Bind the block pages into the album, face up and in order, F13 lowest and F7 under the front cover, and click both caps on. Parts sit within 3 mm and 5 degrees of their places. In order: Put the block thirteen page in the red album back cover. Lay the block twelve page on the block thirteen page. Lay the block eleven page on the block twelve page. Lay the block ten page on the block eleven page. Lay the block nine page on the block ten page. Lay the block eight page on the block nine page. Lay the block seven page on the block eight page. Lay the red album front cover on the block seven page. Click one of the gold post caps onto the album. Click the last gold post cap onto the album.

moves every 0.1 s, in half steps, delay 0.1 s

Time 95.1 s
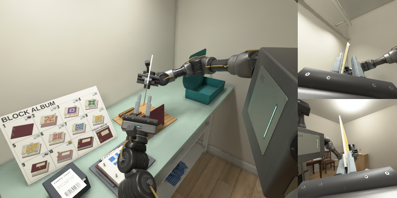C530 R498574417500472404402479506004e573580483 L497567377518440578598521494024e514626267

L509470541e485492542
L509470541
L508478529
L505486516
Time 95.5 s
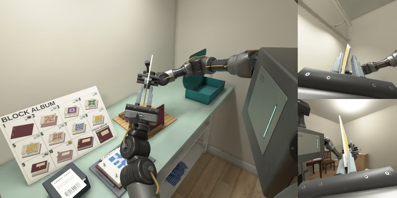C530 R498574417500472404402479506004e573580484 L499561385518438577598521494024e511624275

L502494506
hold
L500500500
L500500500500500500476
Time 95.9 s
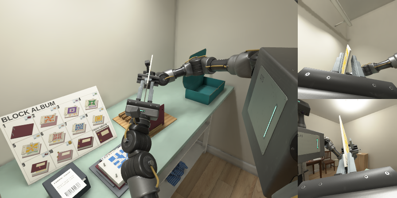C530 R498574417500472404402479506004e573580483 L499560387518439577598521494024e511624276

hold
hold
hold
hold
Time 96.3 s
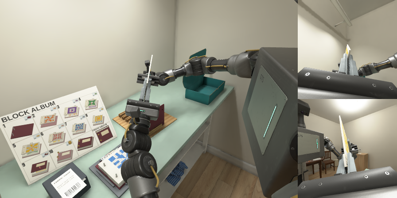C530 R498574417500472404402479506004e573580484 L500560387518439577598521494004e511624276

hold
hold
hold
R502500499500500500518
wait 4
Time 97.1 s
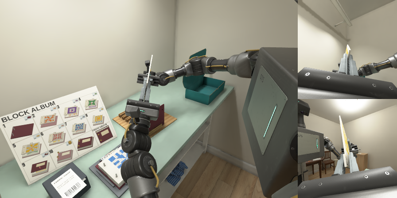C530 R498574417500472404402479507022e573580484 L499560387518439577598521494003e511624276

hold
R500502510
R500506526
R502514544
